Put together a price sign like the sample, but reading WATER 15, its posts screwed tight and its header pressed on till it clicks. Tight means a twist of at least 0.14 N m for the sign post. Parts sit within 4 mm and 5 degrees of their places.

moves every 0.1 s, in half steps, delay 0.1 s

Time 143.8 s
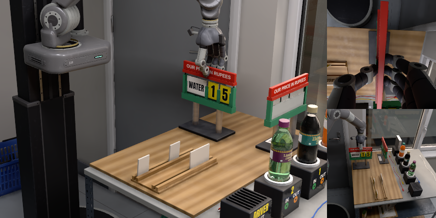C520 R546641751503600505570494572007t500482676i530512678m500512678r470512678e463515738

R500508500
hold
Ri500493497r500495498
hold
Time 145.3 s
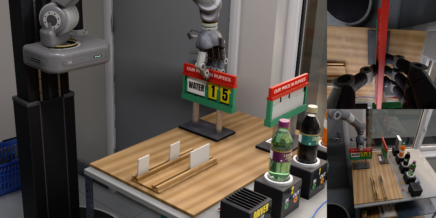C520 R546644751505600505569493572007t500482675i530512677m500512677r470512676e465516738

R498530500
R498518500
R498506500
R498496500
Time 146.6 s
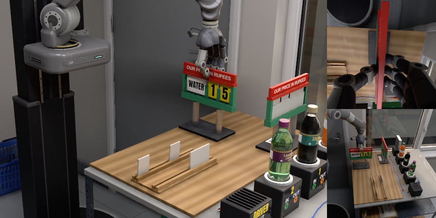C520 R546642751503600505569494572007t500482675i530513678m500512678r470513677e464515738

R498506498t500508497i500495498m500495498r500496498
Rt500503499i500498499m500498499r500499499
Rt500499500i500501500m500501500r500501500
Rt500498500i500502500m500502500r500502500
Rt500497500i500504500m500503500r500503500
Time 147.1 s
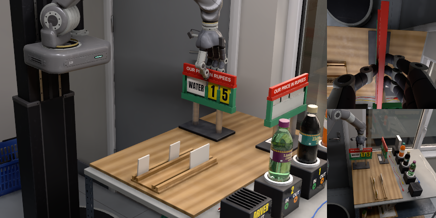C520 R546643750503600505569494572010t500480676i530514678m500514678r470514677e464516738

Rt500496500i500505500m500504500r500504500
Rt500488500i500513500m500513500r500513500
Rt500491500r500512501
hold
hold
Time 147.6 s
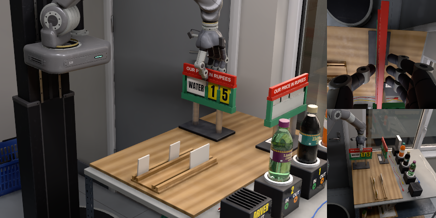C520 R546643750503600505569494572028t500472676i530524678m500524678r470524678e464516738

R500496500t500496500i500504500m500505500r500505500
R500480500t500488500i500512500m500512500r500512500
R498460500t500488500i500513500m500513500r500513500
R495442494498500496500
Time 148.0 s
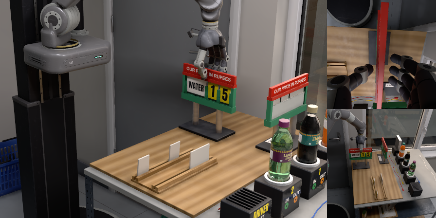C520 R546641750503600505569494572041t500467676i530531678m500531678r470531678e463515738

R489434485497500492500r500504500
R473438464495502488500
R457446444493502485500
R452458436492500483500
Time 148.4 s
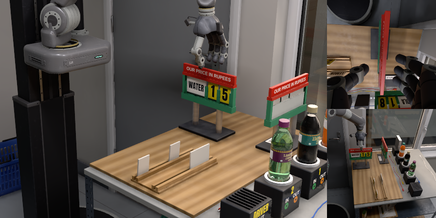C520 R543628746509600502569492572059t500458676i530541678m500541678r470540678e452508739

R454468438492500483500
R461478445493500487500
R465484451493500491500
R472488460495500492500
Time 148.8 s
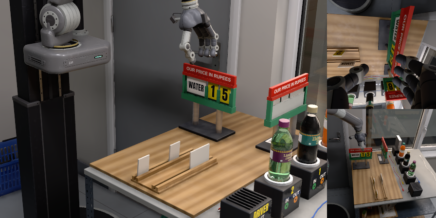C520 R533620733522597497568487572060t500458676i530541678m500541678r470540678e435500741

R477490470497500494500
R488494483
hold
hold
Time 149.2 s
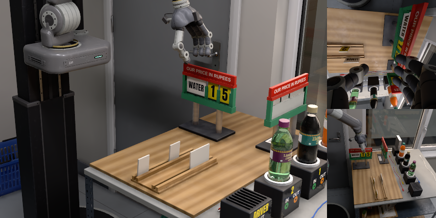C520 R528618726527596495567485573060t500458676i530541678m500541678r470540678e428497742

R500502500
R498500498
hold
hold
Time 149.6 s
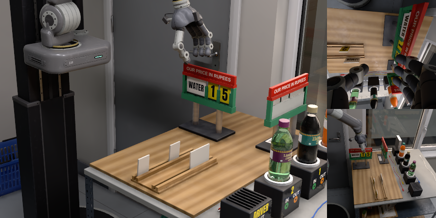C520 R529618726526596495567486573060t500458676i530541678m500541678r470540678e428498742

hold
R500500500500500498500
hold
hold
hold
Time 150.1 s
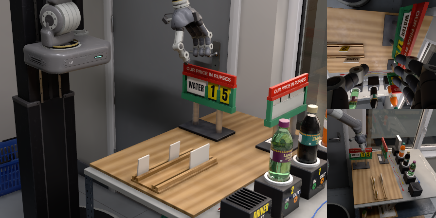C520 R529618726527596494567485573060t500458676i530541678m500541678r470540678e428497742

hold
hold
hold
hold
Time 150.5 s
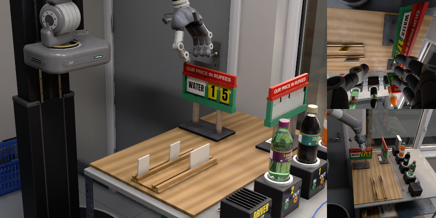C520 R529618726527596494567485573060t500458676i530541678m500541678r470540678e428497742

hold
hold
hold
hold
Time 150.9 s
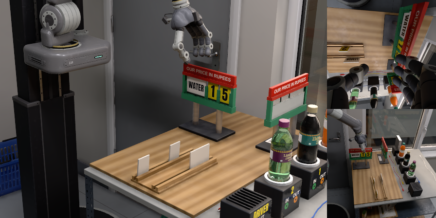C520 R529618726527596494567485573060t500458676i530541678m500541678r470540678e428497742

done
